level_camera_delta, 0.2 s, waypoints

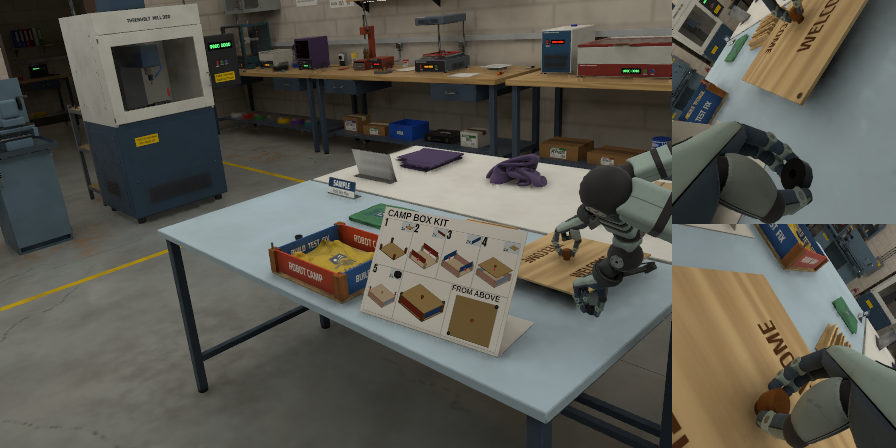R 590 736 1608, 0 100 0, -77 0 64, 20, tips 13 22 104, 20 53 105, 5 56 105, -8 36 47. L 533 744 1287, 0 100 -1, 43 -1 -90, 19, tips 13 -22 104, 21 -56 106, 5 -52 105, -8 -36 47. Base. Camera 1613, -3 34 94, 99 10 0

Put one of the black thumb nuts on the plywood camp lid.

R503485496500500500485t503524491i498489496m500488495r500499501 L497484489500500500486t504475491i497516494m500508497r500501501 B500500501
